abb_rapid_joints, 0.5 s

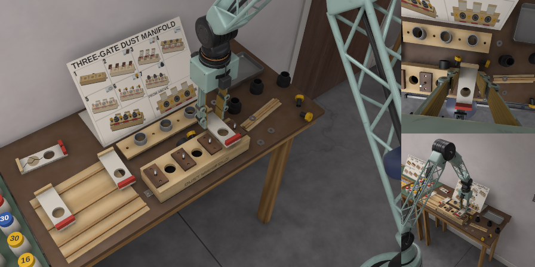R joints 2 37 109 1 35 -2, 759 -20 116, 0 1 -100, -2 -100 -1, 55. Torso joints 153. Camera 69 573 1117, 50 -40 -77, -61 -79 1
MoveAbsJ [1.8,36.7,108.5,0.9,34.9,-1.5], vmax, fine, tool0;
g_MoveTo 54.7;
Set_torso [152.7];

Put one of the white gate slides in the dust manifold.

MoveAbsJ [1.5,37.3,108.9,-0.1,33.8,-0.5], vmax, fine, tool0;
g_MoveTo 45.9;
